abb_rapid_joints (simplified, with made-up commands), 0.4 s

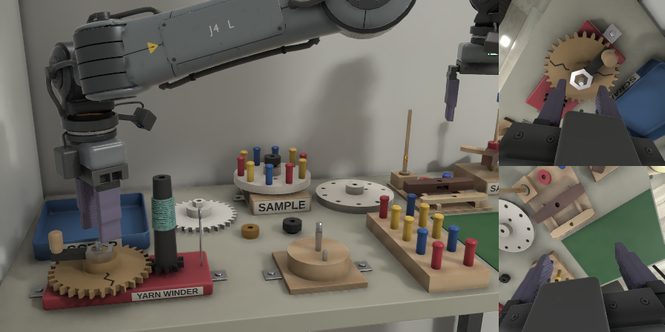R joints 7 -6 -37 85 -4 -94 41, 391 28 184, 0 0 -100, 0 -100 0, 94. L joints -8 -5 92 85 -43 -77 91, 20 581 91, 0 0 -100, 64 77 0, 46. Torso joints 706. Base. Camera -595 263 388, 94 17 -31, 18 -98 0
T_ROB_R: MoveAbsJ [6.9,-5.5,-36.6,84.9,-4.4,-93.7,41.4], v10, fine, tool0;
T_ROB_R: g_MoveTo 94.0;
T_ROB_L: MoveAbsJ [-8.4,-4.7,91.5,84.8,-42.5,-77.2,90.5], v10, fine, tool0;
T_ROB_L: g_MoveTo 45.5;
Set_torso [706.5];
Set_base [0.0,0.0,0.0];

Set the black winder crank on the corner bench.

T_ROB_R: MoveAbsJ [6.9,-5.5,-36.7,84.9,-4.4,-93.8,41.4], v10, fine, tool0;
T_ROB_L: MoveAbsJ [-12.3,-3.1,85.7,78.8,-38.7,-70.7,91.8], v80, fine, tool0;
Set_base [0.2,0.1,0.0];
